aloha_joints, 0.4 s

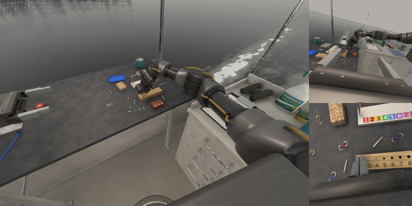R joints 78 14 -78 48 -58 -19 95, 772 -155 8, 47 16 -87, 32 -95 0, 1. L joints 45 52 -20 103 -54 35 -116, 540 229 266, 19 -98 -7, -98 -19 -1, 110. Torso joints 750. Base. Camera 127 -27 549, 67 -24 -71, -33 -94 0
[0.782, 0.915, -0.356, 1.801, -0.947, 0.610, -2.029, 1.00, 1.367, 0.247, -1.367, 0.836, -1.013, -0.335, 1.657, 0.01, 0.750, 0.000, 0.000, 0.000]

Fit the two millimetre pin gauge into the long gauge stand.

[0.782, 0.915, -0.356, 1.801, -0.947, 0.610, -2.029, 1.00, 1.352, 0.240, -1.373, 0.816, -0.991, -0.331, 1.641, 0.15, 0.750, 0.000, 0.000, 0.000]
